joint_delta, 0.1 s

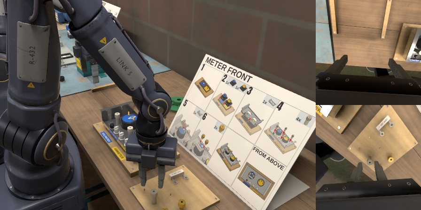R joints -33 12 -57 134 -16 33 -59, 284 -308 81, -1 0 -100, 76 -66 0, 31. L joints -16 6 -14 124 -24 53 17, 335 237 152, 1 0 -100, 1 -100 0, 110. Torso joints 472. Base. Camera 15 -777 595, 45 74 -49, 85 -52 0

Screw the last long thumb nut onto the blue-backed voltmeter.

R555535530503536460456500 B500500500
